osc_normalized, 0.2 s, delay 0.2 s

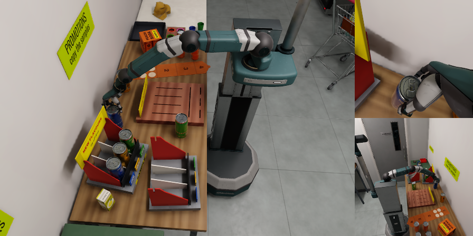R 228 -736 1036, 26 8 -96, -19 -97 -14, 54, tips 15 0 124, 16 94 125, 6 43 74. Base. Camera 1112 -312 2110, -62 -5 -78, -7 100 -1

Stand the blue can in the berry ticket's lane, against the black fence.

[0.004, 0.001, 0.000, -0.005, 0.133, 0.254, -0.12, 0.000, 0.000, 0.000, 0.000, 0.000, 0.000, 0.000, 0.000, 0.000, 0.000, 0.000, 0.000]
